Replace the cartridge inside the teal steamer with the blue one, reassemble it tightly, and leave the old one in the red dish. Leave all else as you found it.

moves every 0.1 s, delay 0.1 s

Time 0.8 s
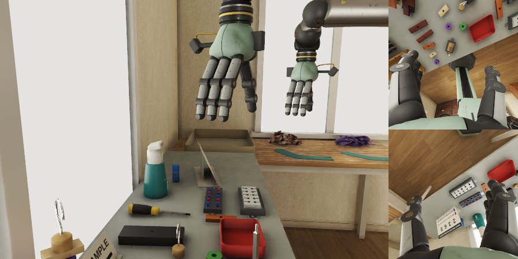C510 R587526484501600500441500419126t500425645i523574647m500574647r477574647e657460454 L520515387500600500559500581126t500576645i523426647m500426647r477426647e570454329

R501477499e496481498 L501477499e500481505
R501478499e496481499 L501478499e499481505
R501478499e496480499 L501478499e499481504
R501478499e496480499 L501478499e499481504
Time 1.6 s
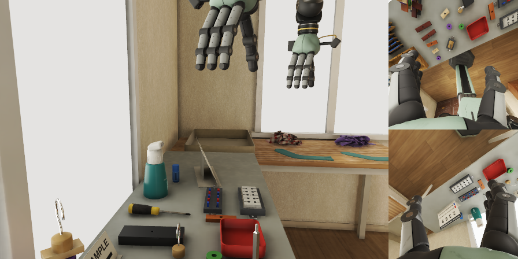C510 R587506484500600500441500419126t500425645i523574647m500574647r477574647e656441453 L520495387500600500559500581126t500576645i523426647m500426647r477426647e571435331

R501478498e496480499 L501478499e499481504
R501478499e496480499 L501478499e499481504
R501480499e497481501 L501480498e499480503
R502478499e496481500 L501478498e499481503
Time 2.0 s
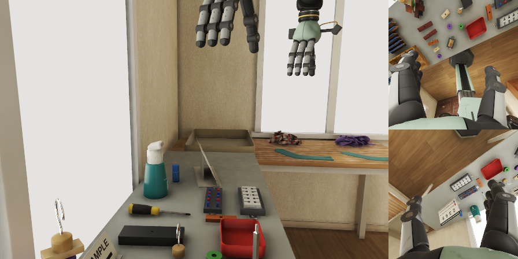C510 R587497484501600500441500419126t500425645i523574647m500574647r477574647e656432453 L520486387500600500559500581126t500576645i523426647m500426647r477426647e571426331

R501478499e496480500 L501478499e499481504
R501478499e496480499 L502478499e499481504
R501479499e496481500 L501479499e499481504
R501479498e497481500 L501479499e499480503
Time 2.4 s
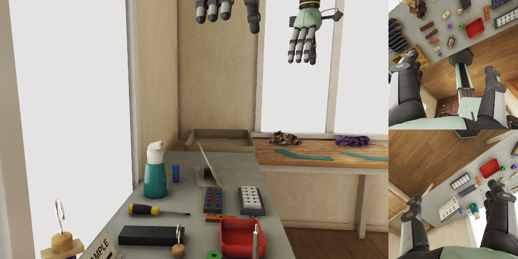C510 R587487485501600500441500419126t500425645i523574647m500574647r477574647e656422453 L520476387500600500559500581126t500576645i523426647m500426647r477426647e571417330

R501479498e496481500 L501479499e499481504
R501478499e496481500 L501479499e499481503
R501480499e497481501 L502481499e498480502
R502484499e499482503 L502484498e496482499
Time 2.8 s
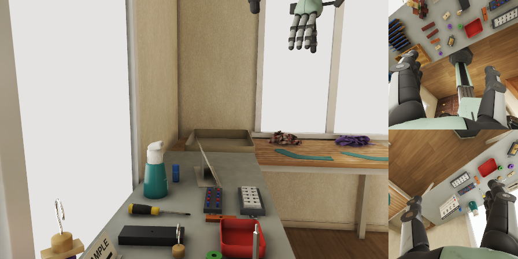C510 R587478484500600500441500419126t500425645i523574647m500574647r477574647e656413454 L520467387500600500559500581126t500576645i523426647m500426647r477426647e571407330

R502488499e498487503 L501488498e495486499
R501493498e497493501 L501493499e497493502
R501497498 L501497499
R501498499
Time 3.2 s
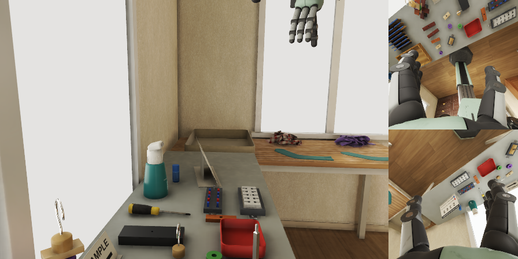C510 R587474484501600500441500419126t500425645i523574647m500574647r477574647e657406455 L520463387500600500559500581126t500576645i523426647m500426647r477426647e570400329

hold
hold
hold
hold
B502497501
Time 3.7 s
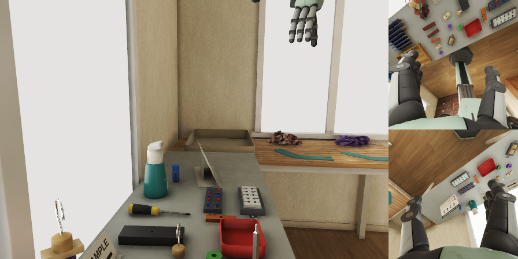C510 R587474484501600500441500419126t500425645i523574647m500574647r477574647e657406455 L520463387500600500559500581126t500576645i523426647m500426647r477426647e570400329

B506491503
B511485506
B515480508
B518476509
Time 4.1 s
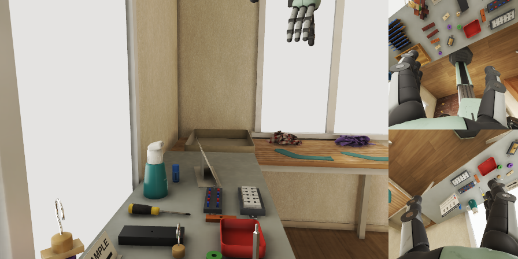C510 R585473488501600500442501419126t500425645i523574647m500574647r477574647e656406459 L519462389500600501558499582126t500576645i523426647m500426647r477426647e570400333

B521471510
B524466512
B528462514
B530459516
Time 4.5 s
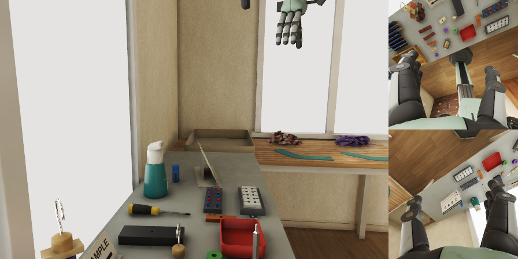C510 R580474503501600500445500417126t500425645i523574647m500574647r477574647e652406474 L518463402500600500555499583126t500576645i523426647m500426647r477426647e571401345

B533455517
B536451518
B538449519
B539447520
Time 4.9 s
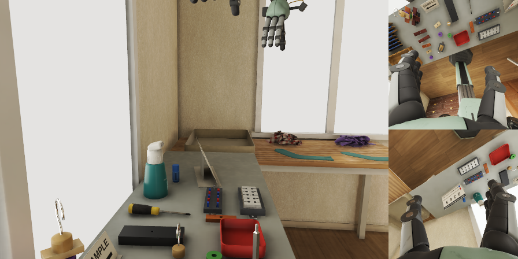C510 R572474523501600500449500414126t500425645i523574647m500574647r477574647e646406498 L515463420500600501551499586126t500576645i523426647m500426647r477426647e571401365

B540445521
B542443521
B542444521
B543443522
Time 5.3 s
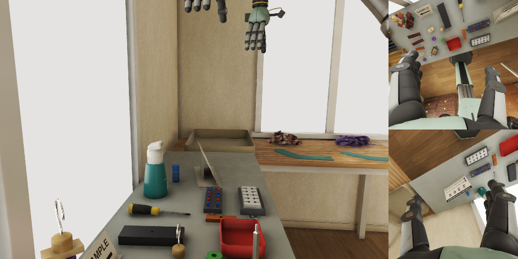C510 R561474548501600500455500411126t500425645i523574647m500574647r477574647e636406527 L511462441500600500545500589126t500576645i523426647m500426647r477426647e570400389

B543442522
B543443521
B542444521
B540446521
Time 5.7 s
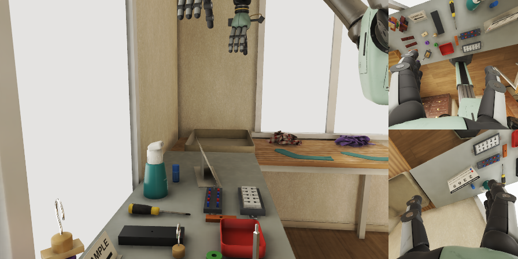C510 R545474576501600500462500408126t500425645i523574647m500574647r477574647e620406563 L503463465500600500538500592126t500576645i523426647m500426647r477426647e565400421

B538448520
B536451518
B534454517
B532456517
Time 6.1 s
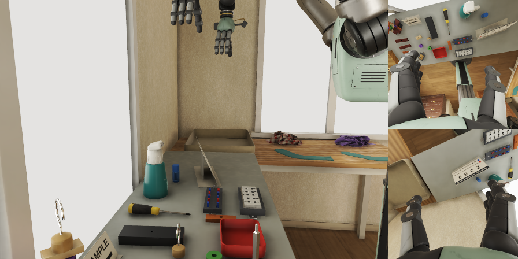C510 R533474594501600500467500406126t500425645i523574647m500574647r477574647e611406582 L497462481500600500533500594126t500576645i523426647m500426647r477426647e563400437

B529461515
B526465513
B522469511
L502500496 B519474510
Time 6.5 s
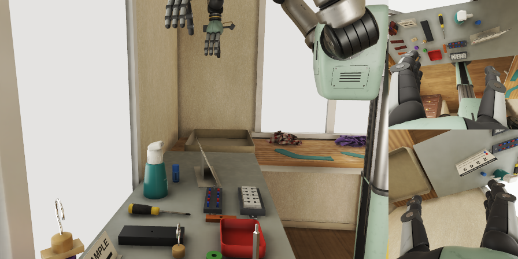C510 R522474609501600500471500404126t500425645i523574647m500574647r477574647e599406602 L491463495500600500529500596126t500576645i523426647m500426647r477426647e558400455

B516478508
B512484506
B508489504
B504494502
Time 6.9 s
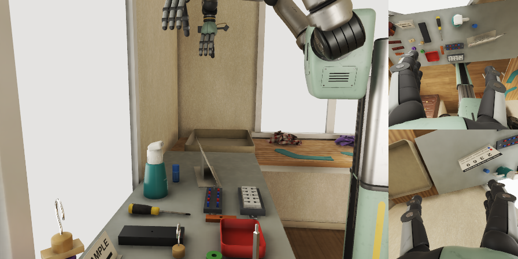C510 R517474617501600500473500404126t500425645i523574647m500574647r477574647e593406612 L488462501500600500527500596126t500576645i523426647m500426647r477426647e556400464

hold
hold
hold
hold
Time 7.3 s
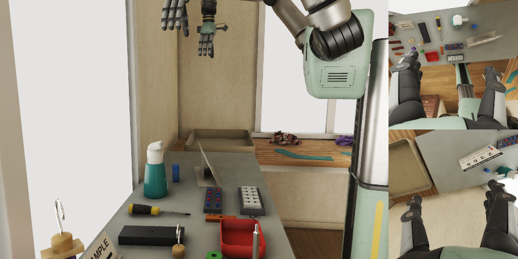C510 R516473617501600500473500404126t500425645i523574647m500574647r477574647e592406614 L488462502500600500527500596126t500576645i523426647m500426647r477426647e555400465

hold
hold
R499504498501499501500t500503500i500497500m500497500r500497500 L501502501t500496500i500504500m500504500r500504500
R496510493501497502500t500507500i500493500m500493500r500493500 L501505500t500493500i500507500m500507500r500507500
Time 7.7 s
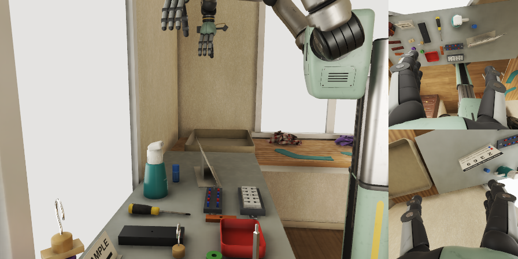C510 R516474617500600500473500404126t500425645i523574647m500574647r477574647e592406614 L487463502500600500527500596126t500576645i523426647m500426647r477426647e555400466

R490519487502494504500t500510500i500490500m500490500r500490500e497506507 L499510499500499500500t500490500i500510500m500510500r500510500e496502498
R485527482503492506500t500511500i500490500m500490500r500490500 L497516500t500489500i500510500m500510500r500510500e495503497
R481533476504490508500t500509500i500495500m500495500r500495500 L495522502500499500500t500491500i500510500m500510500r500510500e489508494
R478536472503489509500t500506499i500496499m500496499r500496499 L494527503t500492500i500511500m500511500r500511500e484512492
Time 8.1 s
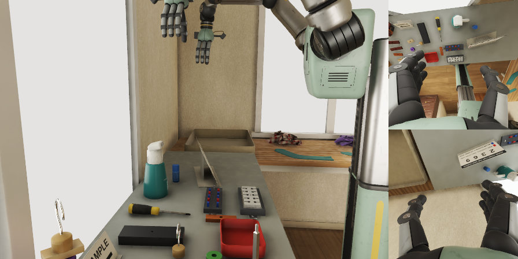C510 R510484611494600504483503402108t500436646i523562647m500562647r477562647e592409617 L486468502500600500526500597109t500564645i523438647m500438647r477438647e554401464

R478537468503490509500t500499499i500497499m500497499r500497499 L493531504500498500500t500494500i500511500m500511500r500511500
R480535466502490509500t500499500i500497500m500497500r500497500 L492533504t500494500i500510500m500510500r500510500
R482533464501490510500t500501500 L492533503501498501500t500494500i500504500m500504500r500504500
R483533463501491511500i500498500m500498500r500498500 L493532503501498501500t500493499i500504500m500504500r500504500
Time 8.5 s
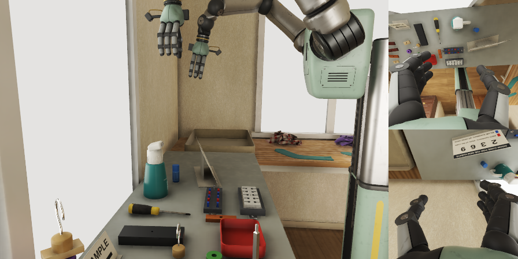C510 R500500597480598506498505400104t500437645i523559647m500559647r477559647e586415620 L482483504501600500523500597089t500557646i523450647m500450647r477450647e547406460

R485531462501492511500t500508501i500495500m500495500r500495500 L494532503500498500500t500496500i500500499m500500499r500500499
R486530461501493511500t500502500i500500499m500500499r500500499 L493532505500498500500t500493500i500507500m500507500r500507500
R487530460500493511500i500501500m500501500r500501500 L492533505500498501500t500501500i500501500m500501500r500501500
R489529459499493511500 L492533504500498501500t500498499
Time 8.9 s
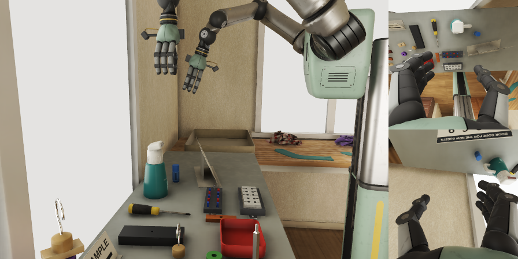C510 R493515580464593504509508401096t500442646i523556646m500556646r477556646e578421619 L478497506500600500520500598080t500551646i523454646m500454646r477454646e539414458

R491528457499494512500 L493533504t500496500i500501500m500501500r500501500e480525502
R492527456499495513500 L493532504500498500500t500483499i500508500m500508500r500508500
R493527454499496513500e476517478 L493533504500498500500t500498500i500499500m500499500r500499500
R494525455499497513500e476517474 L492532504500498501500e484524506
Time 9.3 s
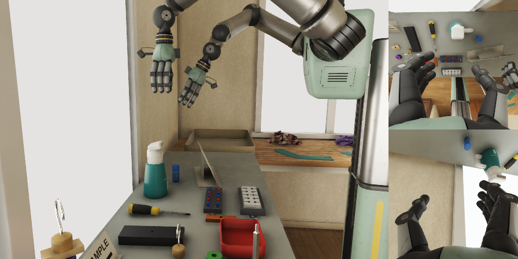C510 R487529558446584498516509402099t500441645i523558646m500558646r477558646e566430611 L474514508501600500517500599067t500543645i523458647m500458647r477458647e530425459

R495525454498498514500e476521471 L493533504e483528506
R496526454497499514500e476525468 L493533504500498500500i500498500m500498500r500498500e483530506
R498526455497500514500e476528464 L492533504
R499527456498501515500e477532459 L492533504500498501500
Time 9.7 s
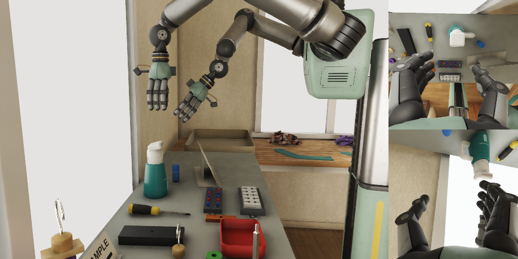C510 R485539540432573495516509402099t500441645i523558647m500558647r477558647e558437600 L470527510501600500514500599077t500548645i523453647m500453647r477453647e525434460

R500529457497503515500e479539456 L493530505
R501533458496505514500e480558463 L495527505500498500500e489528509
R503537464497507513500e484576474 L496522504
R505543469497508512500e491586480 L497518503
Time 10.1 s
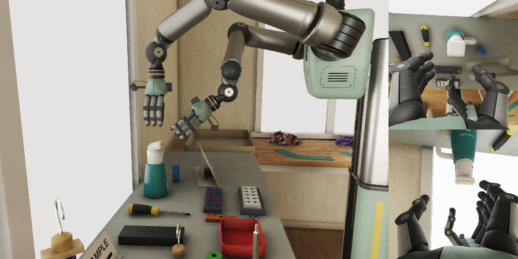C510 R484553520418557496509506401099t500441645i523558647m500558647r477558647e549455583 L466541512501600500512500599077t500548645i523453647m500453647r477453647e520444464

R508546478497509509500e501582485 L498511503
R511548485497509507500e508573488 L501506502500499501500
R512544491498508505500e511556489 L502501501
R513540494498507502500e511540486
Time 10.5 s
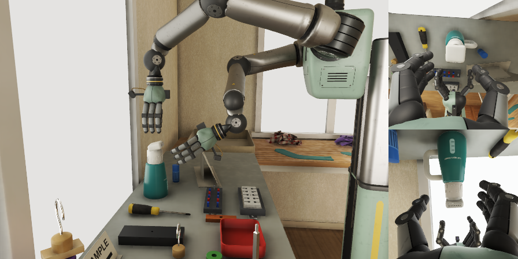C510 R487573511412547505495502400099t500441645i523558647m500558647r477558647e549491575 L465546512500600500511500599077t500548645i523453647m500453647r477453647e519449465

R509527497498504501500e508521489
R506517499499502501500e505512495
R503507501
hold
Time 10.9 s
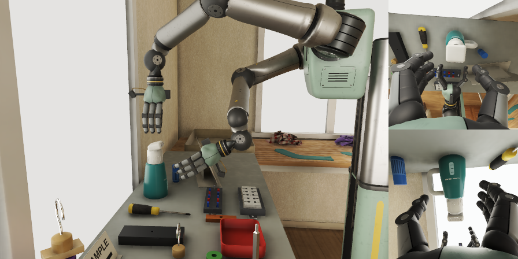C510 R491584509411545510489500401099t500441645i523558647m500558647r477558647e553504571 L465546512500600500511500599077t500548645i523453647m500453647r477453647e519449465

R502499501
L502499501
hold
hold
L503499501
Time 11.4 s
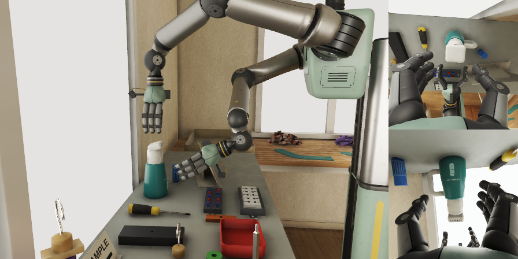C510 R491584509411545510489500401099t500441645i523558647m500558647r477558647e553504571 L465546512500600500511500599077t500548645i523453647m500453647r477453647e519449465

R502498501 L503498501
hold
hold
R502499501
hold
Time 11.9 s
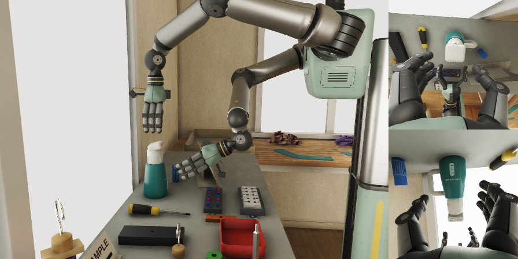C510 R491584509411545510489500401099t500441645i523558647m500558647r477558647e553504571 L465546512500600500511500599077t500548645i523453647m500453647r477453647e519448465

R499500501 L502501501
R494500501 L500504503
R485501502e499497497 L498510504
R474504503500501500500e500500497 L496518505500499500500
R465509504e502505494 L497527506e494527510
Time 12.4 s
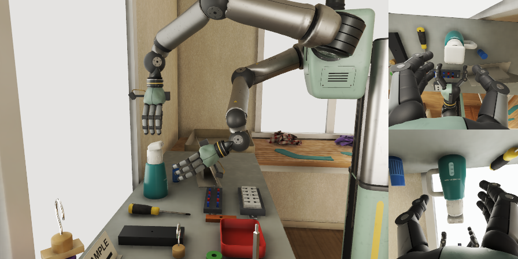C510 R487585509411545510489500401099t500441645i523558647m500558647r477558647e553504571 L465548513500600500511500599077t500548645i523453647m500453647r477453647e518450466

R460515505500500499500e505511490 L499535503e494532507
R461518506t500503499i500497500m500497500r500497500e508517488 L501538500
R467516505t500507499i500493500m500493500r500493500e510519487 L502533500
R477511504500499501500t500510500i500490500m500490500r500490500e510517487 L503524501t500497500i500503500m500503500r500503500
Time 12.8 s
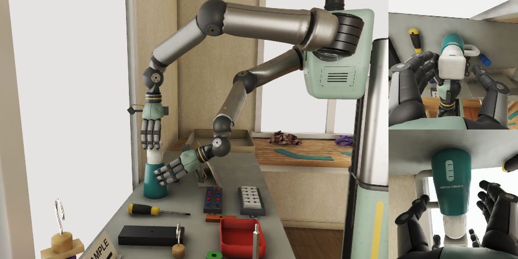C510 R470591511412546511488500401098t500441645i523557647m500557647r477557647e555508567 L463563514501600500510500600077t500548645i523453647m500453647r477453647e516462469

R487506503t500510500i500489500m500489500r500489500e508512490 L503514501t500493500i500506500m500506500r500506500
R495503503i500489500m500489500r500489500e505508494 L502507501t500490500i500510500m500510500r500510500
R499501502t500506500i500499500m500495500r500495500 Lt500490500i500511500m500511500r500511500
Rt500495500i500499500m500500501r500500501 L502500500t500490500i500512500m500512500r500512500
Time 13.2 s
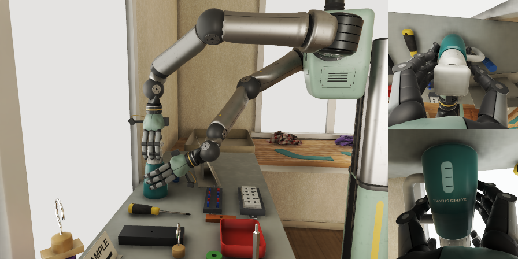C510 R462595512412545510488500401077t500450645i523548646m500546646r477545646e558513563 L463571514500600500510500600067t500544645i523458647m500458647r477458647e516466470

Rt500509500i500492500m500494500r500495500 Lt500489500i500511500m500503500r500511500
Rt500527497i500483499m500485499r500486499 Lt500488500i500511500m500498500r500511500
Rt500541492i500476498m500477497r500478497 Lt500501500i500505500r500505500
Ri500476498m500477497 Lt500499500i500501500m500502500r500501500
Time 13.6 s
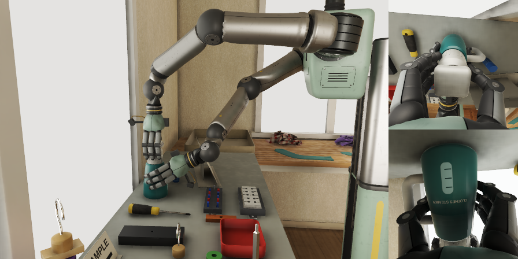C510 R462595512412545510488500401074t500452645i523547646m500544647r477538646e558513563 L463571514500600500510500600055t500534646i523471647m500462647r477472647e516467470

Rt500542489i500469496m500471495r500480496 Lt500485496i500508498m500510499r500507498
Lt500469489i500515495m500517497r500514496
Lt500458481i500522493m500523495r500521493
Lt500460482
Lt500460482i500522493m500524494r500521493
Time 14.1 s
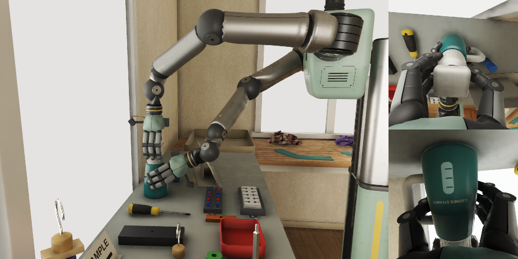C510 R462595512412546510489500401072t500453645i523547646m500544647r477537646e558513563 L463571514500600500510500599051t500533645i523472646m500463647r477473646e516467470

hold
hold
hold
L502498501501494500500
L502498501501485500500
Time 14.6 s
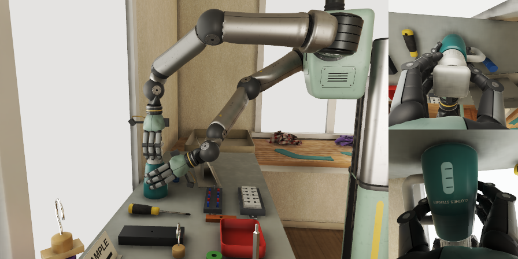C510 R462595512412546510489500401072t500453645i523547646m500544647r477537646e558513563 L463571514500600500507500600051t500532645i523472646m500464647r477473646e516467470

L502498501500469500500
L501498501500453500500
L501498501500446500500
L501498500500445501500
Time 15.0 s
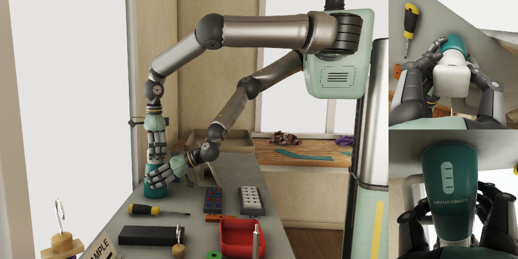C510 R462595512412546510489500401072t500453645i523547646m500544647r477536646e558513564 L463571514500600500457500590051t500532645i523472646m500464647r477473646e515470470

L501498500500445501500
L501498500500445501500
L501498500500445501500e501505503
L502498500501446501500e499499502
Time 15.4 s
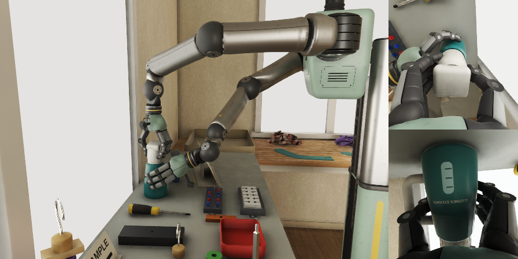C510 R462595512412546510489500401072t500453645i523547646m500544647r477536646e558513563 L463571514500600500404500528051t500532645i523472646m500464647r477473646e515475468

Re502502496 L502498500500445501500
L502498499500445501500e499502502
L502498499500445500500e499496504
L502498500500445500500e501496504
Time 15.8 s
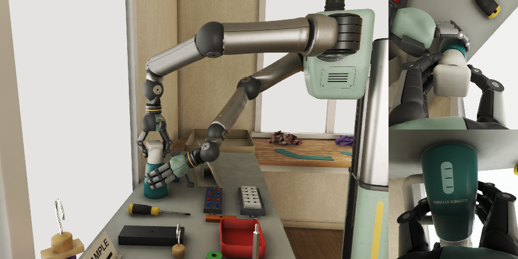C510 R462595512412546510489500401072t500453645i523547646m500543647r477536646e558514564 L463571514500600500415500448051t500532645i523472646m500464646r477474646e515476468

L503498500500446501500
L503498500499445501500e500502503
Re502501496 L503498500499445501500e500497504
L503498500499446501500e501500503
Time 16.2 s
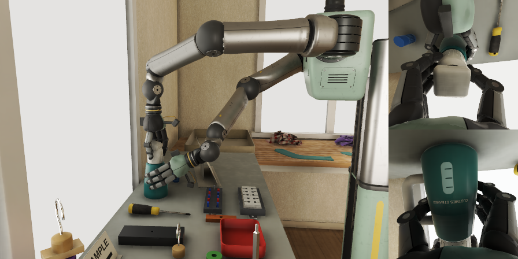C510 R462595512412545510489500401072t500453645i523547646m500543647r477536646e558514564 L463571513500600500482500402051t500532645i523472646m500464646r477474646e515475467

L503498500500446500500e500501503
L504498500500445500500e500500503
L503498501499445500500e500502506
L503498501499446500500t500469489i500517495m500518497r500515496e499500507
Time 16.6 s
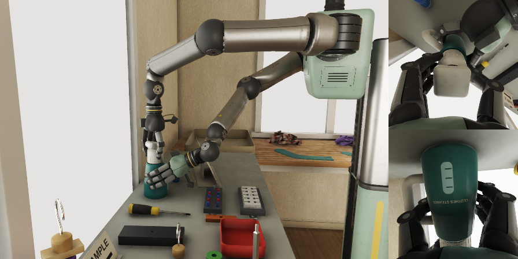C510 R462595512412546510489500401072t500453645i523547646m500543647r477536646e558513563 L463571513500600501560501420051t500532645i523472646m500464646r477474646e515474466

L503498502499453500500t500489498i500506499m500506499r500505499
L503498502499461500500t500501500i500499500m500499500r500499500e500499508
L503498501500477500500
hold
